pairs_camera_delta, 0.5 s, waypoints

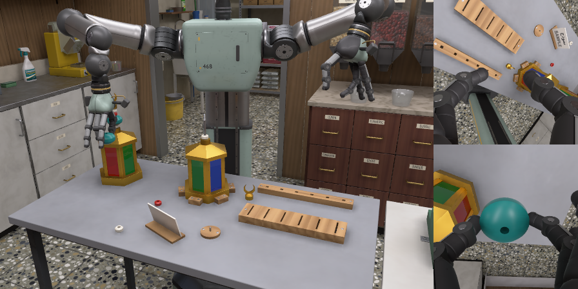R -364 -27 1264, 2 95 32, -22 32 -92, 49, tips 0 -36 145, 23 77 145, 0 31 146, -23 83 143. L 334 -157 1077, -36 93 12, -91 -32 -27, 40, tips 0 30 145, 23 -103 129, 0 -28 147, -23 -102 129. Base. Camera 1489, -2 -93 -36

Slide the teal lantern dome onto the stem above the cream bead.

R: position x=+112 y=-93 z=-24 rotation rx=+0.0 ry=-20.0 rz=-7.3 grip=-15 thumb thumb_x=+0 thumb_y=+19 thumb_z=-4 index index_x=+0 index_y=+0 index_z=+0 middle middle_x=+0 middle_y=-26 middle_z=-8 ring ring_x=+0 ring_y=-6 ring_z=+2 | L: position x=+0 y=+0 z=+0 grip=+1 thumb thumb_x=+0 thumb_y=+0 thumb_z=+0 index index_x=+0 index_y=+1 index_z=+0 middle middle_x=+0 middle_y=-1 middle_z=+0 ring ring_x=+0 ring_y=+1 ring_z=+1 | base forward=+0 left=+0 turn_left=+0.0
